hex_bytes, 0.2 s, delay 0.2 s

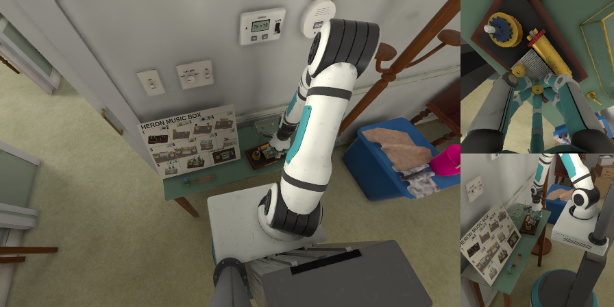R 247 846 468, 0 100 0, 96 0 29, 24, tips 0 -20 146, 19 -6 147, 12 16 147, -12 16 146, -19 -6 147. Camera 915, 0 88 47, 100 0 0

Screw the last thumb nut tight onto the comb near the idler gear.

7FE7FF8038017FDA2DFB98008237DA7AA8237C47BF7B97C68327B67C685F81D7C6
